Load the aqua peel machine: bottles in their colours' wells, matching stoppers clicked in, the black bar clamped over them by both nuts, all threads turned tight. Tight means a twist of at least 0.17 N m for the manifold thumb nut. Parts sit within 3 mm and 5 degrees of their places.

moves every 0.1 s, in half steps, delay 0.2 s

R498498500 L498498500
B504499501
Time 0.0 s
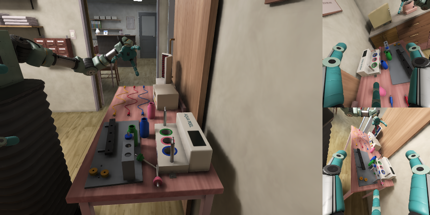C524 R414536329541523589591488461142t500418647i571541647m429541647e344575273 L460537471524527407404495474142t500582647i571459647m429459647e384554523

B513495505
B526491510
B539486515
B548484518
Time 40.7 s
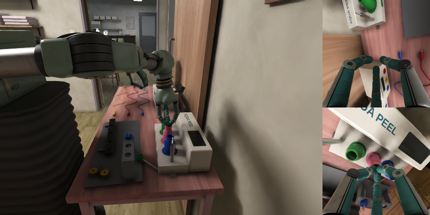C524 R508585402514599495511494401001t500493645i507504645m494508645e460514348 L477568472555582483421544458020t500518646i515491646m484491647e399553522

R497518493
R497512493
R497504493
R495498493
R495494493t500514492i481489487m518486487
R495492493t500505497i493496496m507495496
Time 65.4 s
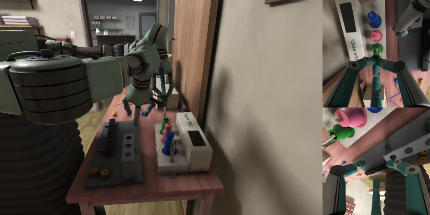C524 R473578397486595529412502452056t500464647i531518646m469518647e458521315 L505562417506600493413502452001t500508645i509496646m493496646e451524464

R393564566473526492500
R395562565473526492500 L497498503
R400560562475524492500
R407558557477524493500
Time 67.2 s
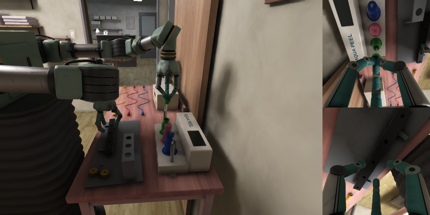C524 R439600418500600500402500480056t500464647i531518646m469518647e459529352 L507562418500600500413500451001t500508645i509496646m493496646e452521459

L496500499
L496508501500500498500
L494524501498500498500
L494542501499500496500
L494562501
L496576501
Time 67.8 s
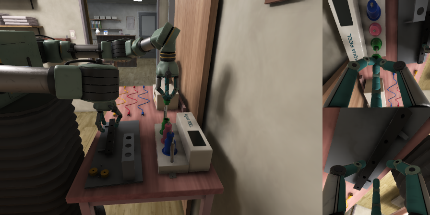C524 R439600418500600500402500480056t500464647i531518646m469518647e459529352 L506565418501600500413501451001t500508645i509496646m493496646e452524461

L496578499500500498500e493570496
L496572499
L497560497
L496548499
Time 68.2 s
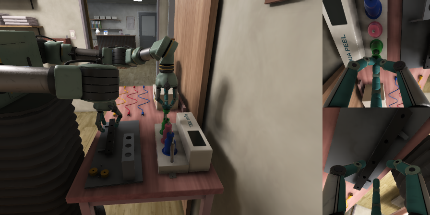C524 R439600418500600500402500480056t500464647i531518646m469518647e459529352 L506578419502600500413502451001t500508645i509496646m493496646e451534462

L497538497t500482489i474515479
L496530499
L496528499
L496528499
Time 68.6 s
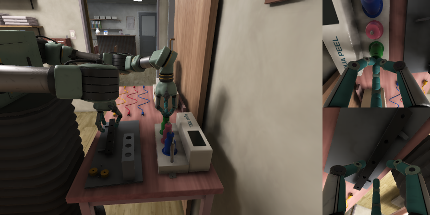C524 R439600418500600500402500480056t500464647i531518646m469518647e459529352 L506584419503600500413502451001t500508645i508496646m493496646e450539461

L496530499
L496530499t500482489i475514482m525515481
hold
hold
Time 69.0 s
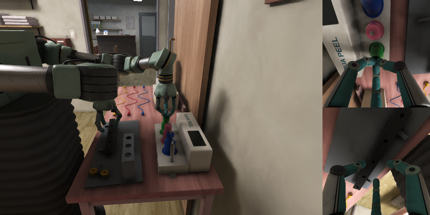C524 R439600418500600500402500480056t500464647i531518646m469518647e459529352 L506585418504600500413503451001t500508645i508496645m493496645e450540461

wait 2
R500504498 L496522499t500486492i480511487m520511486
R502512498 L496518499t500489494i484509490m516509490
R502528500 L496510499t500491495i487507492m513508492
R502538500 L496504499t500493497i489506494m512506494
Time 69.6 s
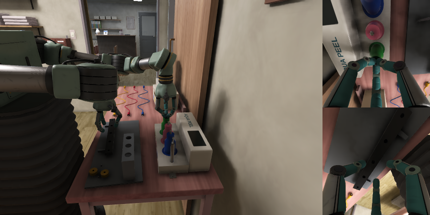C524 R439600418500600500402500480056t500464647i531518646m469518647e459530352 L506585418504600500413503451001t500508645i508496645m492496645e450540461

R500544500 L496498499t500494497i490505495m510505495
R500540498t500504500i497498500m504498500 L496494499t500495498i493504497m507504497
R498532498t500511500i491494500m509495500 L494494499t500498499i497501499m503502499
R498522498t500504499i496498499m504497499 L494494499t500500499i500500499m500500499
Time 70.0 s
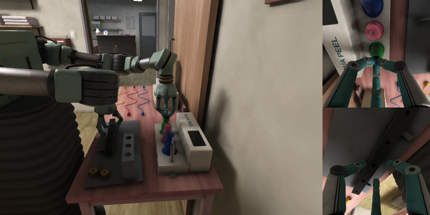C524 R440606418500600500402500480056t500464647i531518646m469518647e459534352 L507585419503600500413502451002t500509646i509495646m492496646e450539461

R496512499t500502500i499499500m502499500 L496494499t500502499i501499499m499499499
R498506500i496498500 L496492499t500503499i502499499m498499499
Rt500499500i497498500 L496484501t500504500i503498500m497498500
Ri496498500 L493474503498500498500t500505500i504498500m495497500
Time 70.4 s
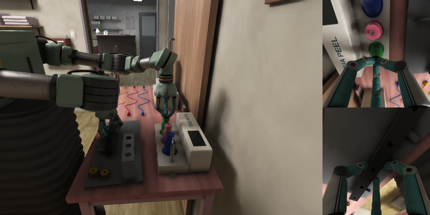C524 R440610418500600500402500480044t500470646i526515646m474515646e459536352 L506585419503600500413502451006t500511645i511494646m490495646e450539461

R498500500t500503499i499499499m503498499 L487460513497500493500t500513501i511493501m488493501
Rt500507499i496497498m507496498 L480448526496502489500t500512501
Ri496497498 L467438548496504481500i508495501m492495501
Rt500505499i496497499 L453434563494506474500e465496609
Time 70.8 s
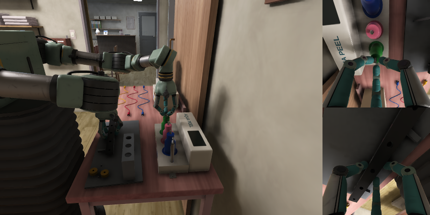C524 R440611418500600500402500480041t500470646i523514646m476514646e458537352 L506581419505600499413503451025t500521646i518490646m482490646e449536466

Ri496496499 L441440581493508470500e449510628
Rm502496499 L432452591491508465500t500501500e433524634
Rt500505498 L428466603490508463500e416538637
R498498498 L423480606490508461500e397552637
